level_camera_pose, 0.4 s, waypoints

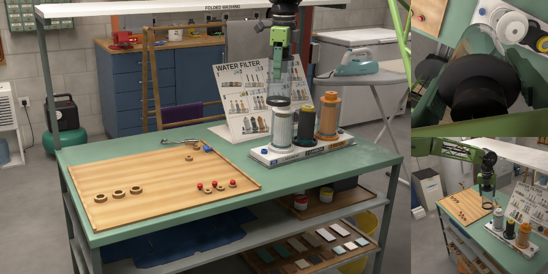R 221 287 1205, 0 100 0, 39 0 92, 73. Base. Camera 592, 0 38 93, 100 0 0
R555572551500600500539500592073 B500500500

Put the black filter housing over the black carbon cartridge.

R570564555500600500503500600062
